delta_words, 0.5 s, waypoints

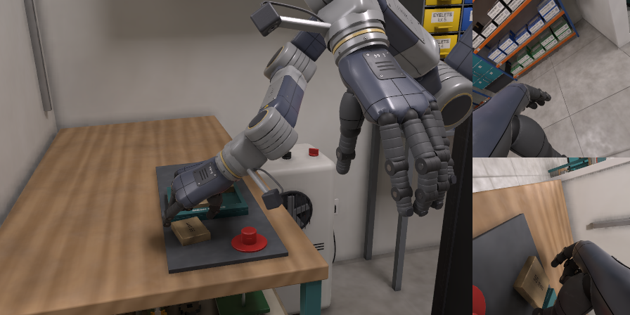R -102 376 749, -26 82 51, -91 -4 -41, 47, tips 15 4 124, 15 89 126, 6 44 74, -10 40 66, -22 40 59. L 140 184 437, 0 100 0, -33 0 94, 96, tips 15 12 123, 21 -106 124, 4 -106 125, -13 -107 122, -28 -104 102. Base. Camera 421, -1 33 95, 100 4 0

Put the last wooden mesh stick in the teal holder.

R down 20 ccw 1 close 13t500509500i500492500m499500499r500500499l500500500 L away 1 B500500500
